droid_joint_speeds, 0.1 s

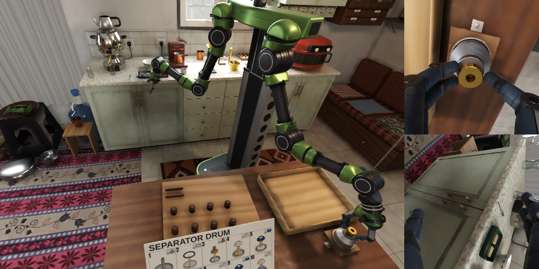R joints 49 11 106 0 -105 0, 445 -648 152, 50 -60 -62, 40 -47 79, 126, tips 0 -75 146, 12 74 147, -12 74 147. L joints 89 29 78 7 -67 170, 102 844 110, 0 0 -100, 18 98 0, 34, tips 0 26 145, 12 -25 146, -12 -25 147. Torso joints 597. Base. Camera 862 849 902, -43 -64 -64, -86 51 6

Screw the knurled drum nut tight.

[0.00, 0.00, 0.00, 0.00, 0.00, 0.00, 0.00, 0.000, 0.000, 0.000, 0.000, 0.000, 0.000, 0.000, 0.000, 0.000, 0.04, 0.01, 0.01, 0.21, -0.05, -0.32, 0.80, 0.000, 0.000, 0.000, 0.000, 0.000, 0.000, 0.000, 0.000, 0.000, 0.000, 0.000, 0.000, 0.00]
